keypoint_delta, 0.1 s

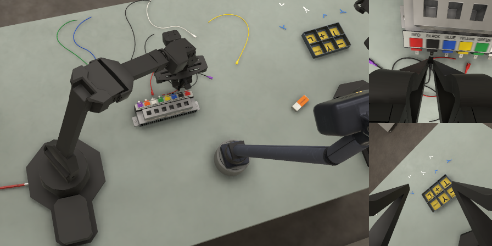R 679 1058 789, -17 78 60, 91 36 -20, 66. L 137 1217 585, 2 100 -3, -95 1 -32, 6. Camera 2057, 12 93 35, 99 -13 0

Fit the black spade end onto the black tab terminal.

R500500500 L500500500504501500495501497
